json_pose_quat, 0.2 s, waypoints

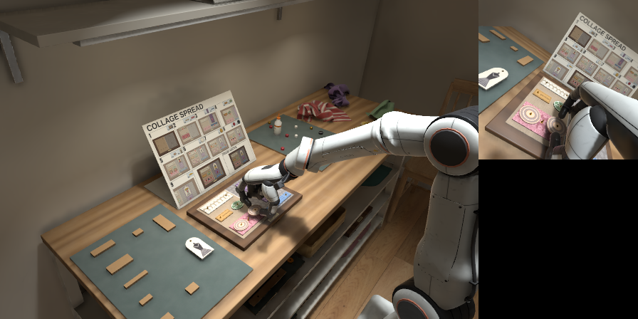R 588 -89 42, 2 7 -100, 100 2 2, 20, tips 24 38 155, 24 93 156, 9 64 89, -14 60 80, -31 59 73. Base. Camera 76 600 790, 54 -64 -54, -75 -66 3
{"arm": {"position": [0.588, -0.089, 0.042], "rotation": [0.019, -0.701, -0.712, -0.032], "gripper": 0.020, "thumb": [0.024, 0.038, 0.155], "index": [0.024, 0.093, 0.156], "middle": [0.009, 0.064, 0.089], "ring": [-0.014, 0.060, 0.080], "little": [-0.031, 0.059, 0.073]}, "base": [0.000, 0.000, 0.000]}

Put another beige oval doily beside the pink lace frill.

{"arm": {"position": [0.589, -0.089, 0.038], "gripper": 0.004, "thumb": [0.024, 0.045, 0.153], "index": [0.025, 0.087, 0.154], "ring": [-0.015, 0.060, 0.080], "little": [-0.030, 0.059, 0.073]}, "base": [0.000, 0.001, 0.000]}
